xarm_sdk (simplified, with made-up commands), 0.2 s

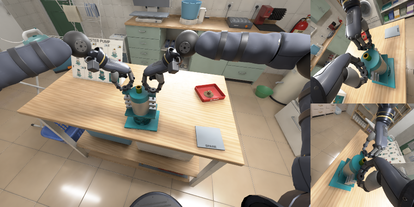R 525 -44 241, 0 1 -100, 40 92 1, 20, tips 14 29 124, 24 63 125, 7 64 126, -10 43 56, -22 42 51. L 555 78 240, 0 -1 -100, -37 93 0, 19, tips 15 -29 124, 24 -64 125, 6 -63 125, -10 -43 56, -22 -42 51. Base. Head -6 48. Camera 129 -9 586, 67 -7 -74, -11 -99 0
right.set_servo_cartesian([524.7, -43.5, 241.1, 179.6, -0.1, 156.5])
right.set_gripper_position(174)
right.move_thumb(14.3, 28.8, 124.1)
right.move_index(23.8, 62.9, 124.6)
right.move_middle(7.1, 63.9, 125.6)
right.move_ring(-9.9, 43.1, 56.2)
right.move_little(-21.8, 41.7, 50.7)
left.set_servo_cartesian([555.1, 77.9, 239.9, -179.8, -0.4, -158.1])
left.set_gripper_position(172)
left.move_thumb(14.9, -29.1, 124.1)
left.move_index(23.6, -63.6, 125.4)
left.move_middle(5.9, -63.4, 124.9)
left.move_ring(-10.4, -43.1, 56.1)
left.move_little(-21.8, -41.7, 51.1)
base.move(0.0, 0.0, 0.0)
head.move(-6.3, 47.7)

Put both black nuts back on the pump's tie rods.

right.set_servo_cartesian([524.2, -43.5, 239.1, 180.1, 0.0, 152.2])
right.set_gripper_position(42)
right.move_thumb(16.2, 44.2, 119.6)
right.move_index(22.3, 56.7, 122.8)
right.move_middle(6.6, 55.8, 122.6)
right.move_ring(-10.1, 42.5, 56.0)
right.move_little(-21.4, 41.7, 50.7)
left.set_servo_cartesian([555.3, 77.8, 237.7, -179.8, -0.4, -162.9])
left.set_gripper_position(38)
left.move_thumb(17.0, -47.5, 118.1)
left.move_index(21.8, -53.3, 122.0)
left.move_middle(5.8, -54.0, 121.1)
left.move_ring(-10.5, -43.4, 55.9)
left.move_little(-21.2, -40.9, 51.3)
